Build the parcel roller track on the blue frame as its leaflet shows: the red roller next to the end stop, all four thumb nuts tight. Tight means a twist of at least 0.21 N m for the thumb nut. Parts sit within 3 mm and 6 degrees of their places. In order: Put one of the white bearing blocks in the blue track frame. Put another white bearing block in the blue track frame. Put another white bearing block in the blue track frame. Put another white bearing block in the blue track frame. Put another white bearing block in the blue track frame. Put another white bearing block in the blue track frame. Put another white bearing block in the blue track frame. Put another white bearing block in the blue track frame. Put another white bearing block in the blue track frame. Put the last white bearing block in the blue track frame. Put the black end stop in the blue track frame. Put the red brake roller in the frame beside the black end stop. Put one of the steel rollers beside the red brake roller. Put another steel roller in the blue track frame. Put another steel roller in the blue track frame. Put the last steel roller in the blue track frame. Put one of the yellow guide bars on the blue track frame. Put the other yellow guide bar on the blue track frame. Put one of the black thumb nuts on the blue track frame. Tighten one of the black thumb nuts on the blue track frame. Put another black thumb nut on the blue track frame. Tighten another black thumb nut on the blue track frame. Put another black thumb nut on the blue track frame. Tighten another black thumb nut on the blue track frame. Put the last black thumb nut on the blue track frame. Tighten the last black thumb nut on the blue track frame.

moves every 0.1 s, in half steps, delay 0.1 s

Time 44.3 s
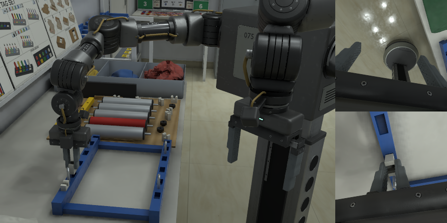C523 R431654504500600500600500491015e450563557 L543592402500600500432500573110e603509416

hold
hold
R498504498
R497510496
R500514498
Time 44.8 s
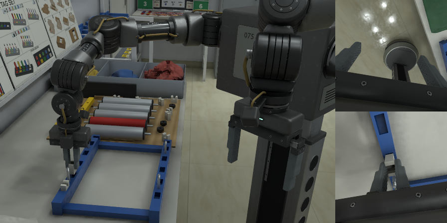C523 R431654503500600500600500491015e450563556 L543592402500600500432500573110e603509416

R500512500
R500514500
R500516500
R500518500
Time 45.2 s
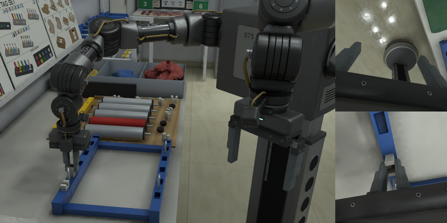C523 R431657503500600500600500491015e451564556 L543592402500600500432500573110e603509416

R500518500
R500514500
hold
hold
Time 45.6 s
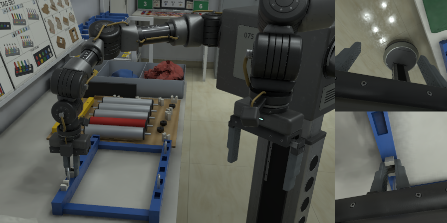C523 R431660503500600500600500491015e451567555 L543592402500600500432500573110e603509416

R500500502500500500521
hold
hold
hold
hold
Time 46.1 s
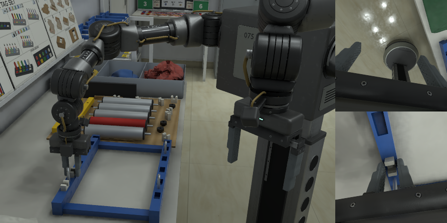C523 R431660503500600500600500491031e451567556 L543592402500600500432500573110e603509416

hold
R500496500
R501476504
R502452512e491466520
R502438528500494500500e487446536
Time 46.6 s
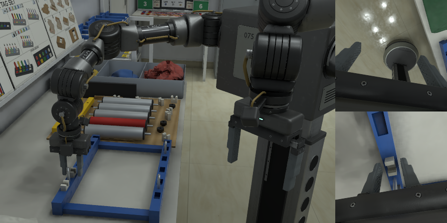C523 R431659503500600500600500491036e451566556 L543592402500600500432500573110e603509416

R505440546500486500500e487436550
R504454558500476498500
R505472562500466498500
R504486568500460500500
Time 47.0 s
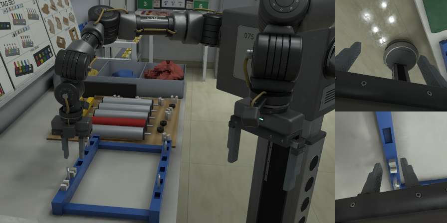C523 R432648511500600500600500500036e448555565 L543592402500600500432500573110e603510416

R505492574502460500500
R507496580502460500500
R508500584500460500500
R507502588500458500500
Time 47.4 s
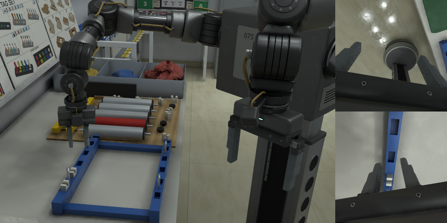C523 R432646525500600500596500527036e446552579 L543592402500600500432500573110e603510416

R507502588500460498500
R507502588502460498500
R506502586500460500500
R506500586500458500500
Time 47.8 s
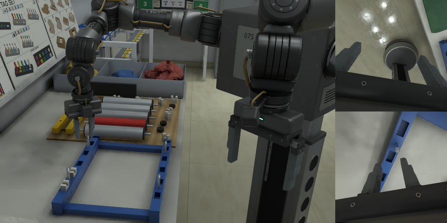C523 R434646542500600500585500552036e446552596 L543592402500600500432500573110e603510416

R508500586500460500500
R507500588502460500500
R506502586500460500500
R506502586500458500500
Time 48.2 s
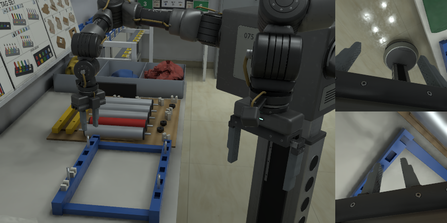C523 R435646559500600500568500574036e450553613 L543592402500600500432500573110e603510416

R506502586500460500500
R506502586502460500500
R506502586500460500500
R508502586500460500500
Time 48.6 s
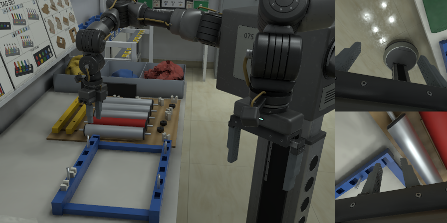C523 R436647579500600500541500591036e458556633 L543592402500600500432500573110e603510416

R506502586500460500500
R506500586502458500500
R506500584500458500500
R506502586500458500500
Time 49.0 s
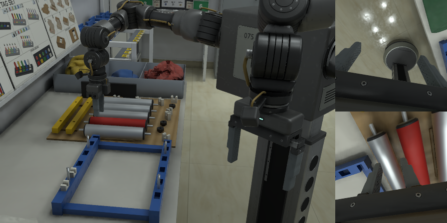C523 R437647594500600500518500598036e465560644 L543592402500600500432500573110e603510416

R508502588500460500500
R506502586502460500500
R506502586502460502500e551512547
R506502586500458502500e551500543 Le500496500
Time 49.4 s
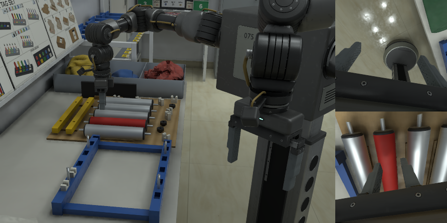C523 R439647611500600500490501600036e475565655 L543592402500600500432500573110e603510416

R508502588500460500500e548490542
R507502588500460500500e544490536
R506500586500458500500e543482532
R506500586500458500500e540474529
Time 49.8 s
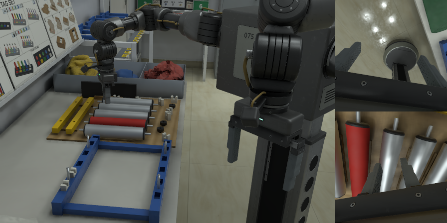C523 R440648628500600499463501593036e485565664 L543592402500600500432500573110e603509416

R506500586502458500500e536466523
R506500584502460502500e531460518
R506502582500460502500e526462512
R505502578500460500500e522464511
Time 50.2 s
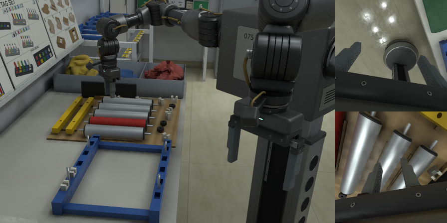C523 R441648647500600500436500577036e494556669 L543591402500600500432500573110e603509416

R507506574500458500500e515474506
R504504568500460500500
R505508564500460500500
R504508558500460502500
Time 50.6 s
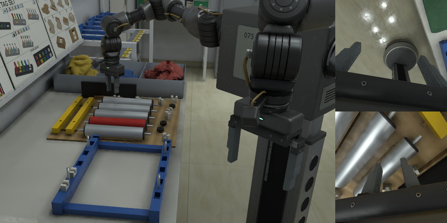C523 R442649659501600500419501559036e496553670 L543592402500600500432500573110e603509416

R506512556500460502500
R505518562500470500500
R505528566500484500500
R503534552500494500500
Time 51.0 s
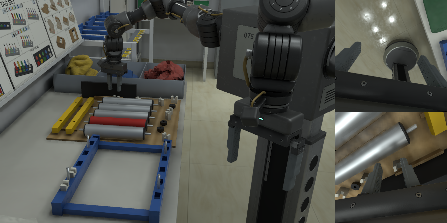C523 R443652673500600499406501535036e496551670 L543592402500600500432500573110e603509416

R503534534
R500524514
R501512506
hold
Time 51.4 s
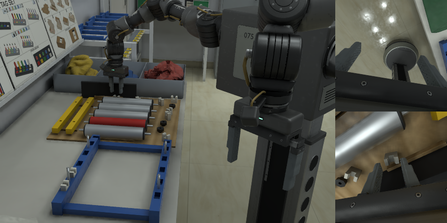C523 R443658679501600499406501534036e494553669 L543591402500600500432500573110e603509416

hold
hold
hold
R500516500e498514500
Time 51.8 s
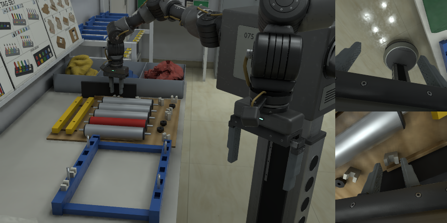C523 R443658679500600500406500534036e494553669 L543592402500600500432500573110e603509416

R500530502500504500500
R500538500
R500534502
R500520500
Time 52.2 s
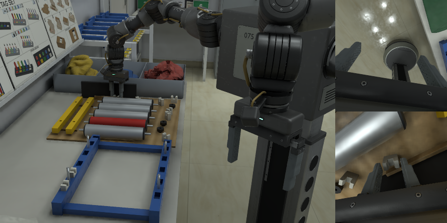C523 R443664679500600499407501536036e493556668 L543592402500600500432500573110e603509416

hold
hold
hold
hold
